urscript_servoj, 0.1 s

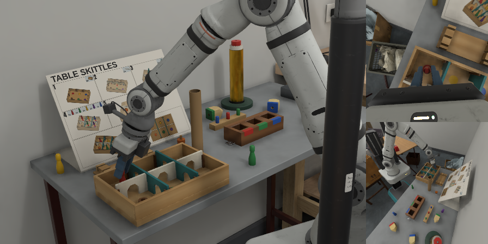R joints -44 20 114 0 22 0, 460 383 74, 29 28 -92, 68 -73 -1, 21. Torso joints 380. Camera -613 614 641, 87 -33 -38, -37 -93 -5
servoj([-0.7632, 0.3562, 1.9944, 0.0076, 0.3807, 0.0053])
rq_move(206)
set_torso([0.380])

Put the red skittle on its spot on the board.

servoj([-0.7626, 0.3569, 1.9932, 0.0120, 0.3819, 0.0006])
rq_move(186)
